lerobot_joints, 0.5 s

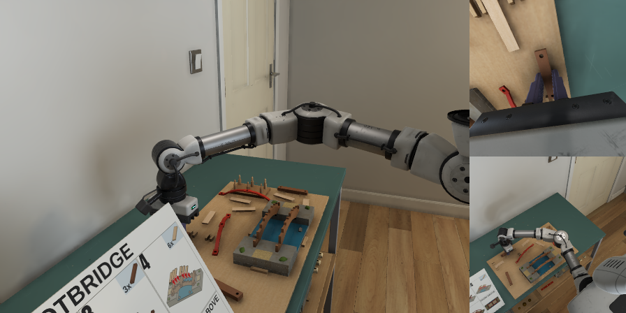R joints 23 97 -100 71 -80 83 -41, 853 126 27, 0 0 -100, 100 -4 0, 17. Torso joints 570. Base. Camera 416 765 529, 37 -86 -35, -92 -39 -3
{"j1.pos": 23.3, "j2.pos": 97.3, "j3.pos": -100.2, "j4.pos": 71.1, "j5.pos": -79.6, "j6.pos": 83.0, "j7.pos": -41.2, "grip.pos": 16, "t1.pos": 569.7, "forward.pos": 0.0, "left.pos": 0.0, "turn_left.pos": 0.0}

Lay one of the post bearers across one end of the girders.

{"j1.pos": 27.4, "j2.pos": 101.0, "j3.pos": -98.6, "j4.pos": 78.9, "j5.pos": -77.4, "j6.pos": 83.9, "j7.pos": -27.5, "grip.pos": 10, "t1.pos": 569.7, "forward.pos": 0.0, "left.pos": 0.0, "turn_left.pos": 0.0}
